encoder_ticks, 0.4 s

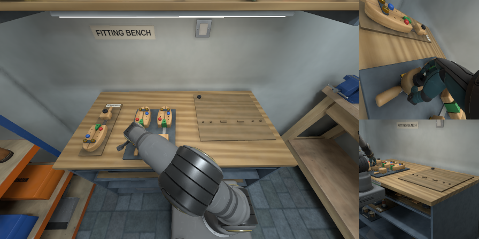R joints -91 27 -41 107 1 20 28, 364 385 52, -1 -1 -100, 88 48 -2, 23, tips 14 15 90, 14 63 91, 5 37 61. Torso joints 475. Base. Head 0 49. Camera 17 159 623, 65 0 -76, 0 -100 0
1017,2351,1582,3265,2059,2273,2367,23,14,15,90,14,63,91,5,37,61,475,0,0,2048,2049,2610

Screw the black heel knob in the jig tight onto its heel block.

1568,2301,2094,3244,2412,2294,1497,22,14,15,90,13,63,91,5,36,63,474,0,0,2048,2048,2610
